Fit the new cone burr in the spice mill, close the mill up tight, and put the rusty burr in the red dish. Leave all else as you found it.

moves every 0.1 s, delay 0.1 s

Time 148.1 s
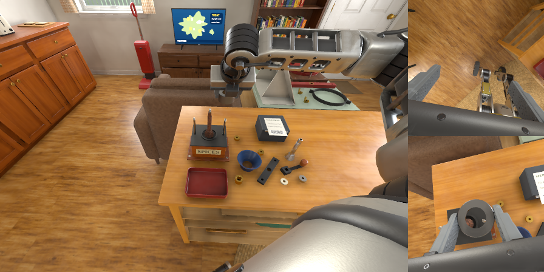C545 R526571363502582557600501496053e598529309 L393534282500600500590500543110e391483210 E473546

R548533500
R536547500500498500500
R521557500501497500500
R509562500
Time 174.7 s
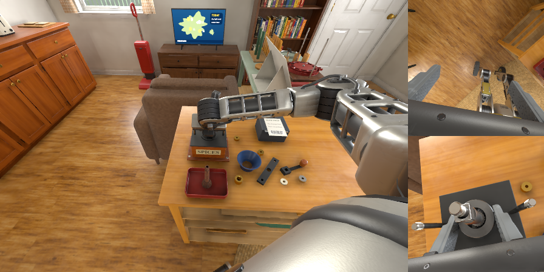C545 R506609363504582557600500493053e574550322 L393535282500600500590500543110e391483210 E473546

R500505500
R500505500
R500505499
R500503499
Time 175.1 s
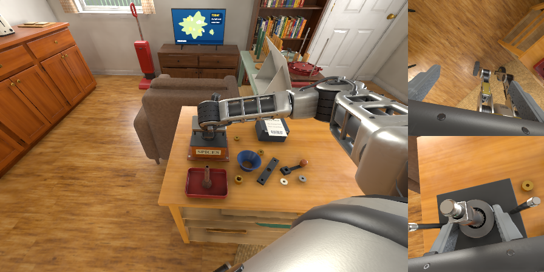C545 R507612363504582557600500493053e574551321 L393535282500600500590500543110e391483210 E473546

hold
hold
R500500500500500500512
hold
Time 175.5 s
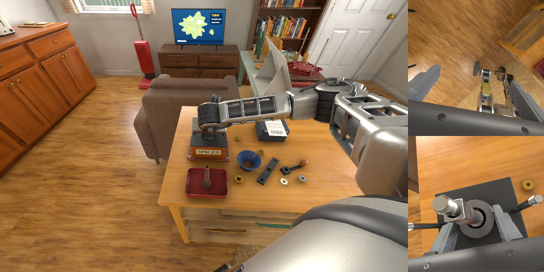C545 R506613363504582557600500493056e574551321 L393535282500600500590500543110e391483210 E473546

hold
R500501500
R500493500
R500480500
